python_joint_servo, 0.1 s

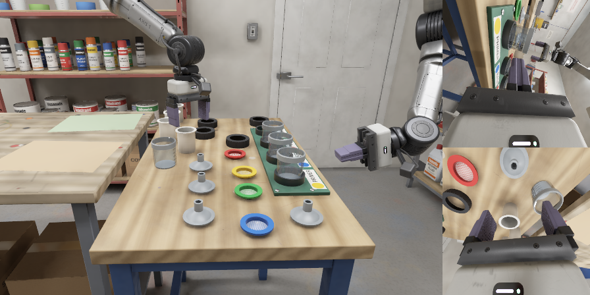R joints -21 60 -53 118 14 -57 25, 103 -320 989, 0 0 -100, 63 -78 0, 86. L joints -2 22 -47 66 122 -52 -40, 237 54 932, 0 -97 -25, 0 -25 97, 0. Torso joints 708. Base. Camera 870 -251 1210, -93 2 -37, 2 100 0
right.servo_j([-0.366, 1.049, -0.917, 2.055, 0.251, -0.994, 0.438])
right.gripper.move(0.086)
left.servo_j([-0.034, 0.383, -0.816, 1.148, 2.125, -0.909, -0.700])
left.gripper.move(0.000)
torso.move(0.708)
base.move(0.000, 0.000, 0.000)

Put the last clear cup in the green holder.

right.servo_j([-0.345, 1.125, -0.902, 1.986, 0.345, -0.880, 0.386])
